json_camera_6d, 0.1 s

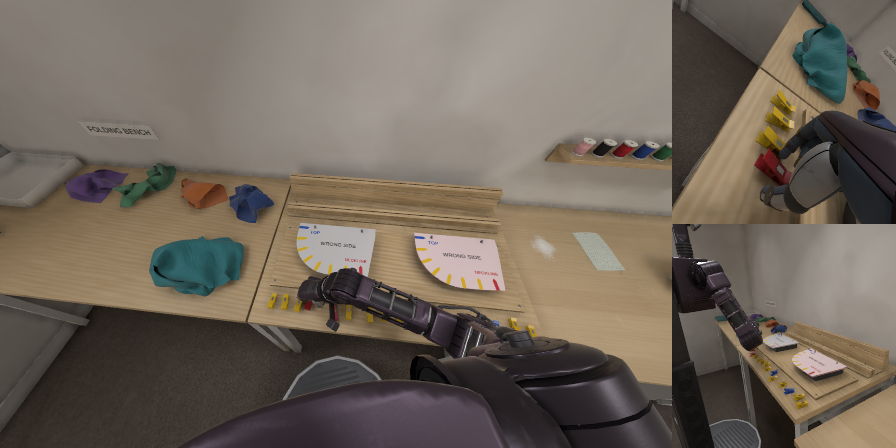R -70 226 647, 0 60 80, -94 -26 20, 20, tips 13 16 105, 13 63 105, 5 36 62, -8 34 56, -18 33 50. Base. Head -12 53. Camera 672, 0 -60 -80
{"arm": {"position": [-0.070, 0.226, 0.647], "rotation": [-0.329, 0.758, -0.563, -0.944, -0.264, 0.197], "gripper": 0.020, "thumb": [0.013, 0.016, 0.105], "index": [0.013, 0.063, 0.105], "middle": [0.005, 0.036, 0.062], "ring": [-0.008, 0.034, 0.056], "little": [-0.018, 0.033, 0.050]}, "base": [0.000, 0.000, 0.000], "head": [-0.208, 0.930]}

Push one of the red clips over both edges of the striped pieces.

{"arm": {"position": [-0.070, 0.230, 0.651], "rotation": [-0.329, 0.758, -0.563, -0.944, -0.263, 0.198], "gripper": 0.021, "thumb": [0.013, 0.016, 0.105], "index": [0.013, 0.063, 0.105], "middle": [0.005, 0.036, 0.063], "ring": [-0.008, 0.034, 0.056], "little": [-0.017, 0.033, 0.050]}, "base": [0.000, 0.000, 0.000], "head": [-0.206, 0.930]}
